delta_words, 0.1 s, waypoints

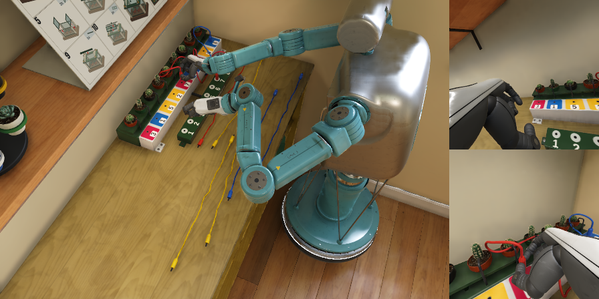R -173 1142 1177, -68 71 -17, -28 -4 96, 2, tips 20 34 107, 19 58 108, 6 45 62. L -91 1058 908, -37 87 32, 92 29 27, 27, tips 16 -18 106, 16 -76 108, 7 -44 74. Base. Camera 2035, 0 81 58, 100 0 0

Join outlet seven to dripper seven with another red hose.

R down 12 tipaway 0 close 2t500510494i501491495m500499499 L down 1 away 1 tipaway 1 close 1t500500500i500500500m500500499 B500500500
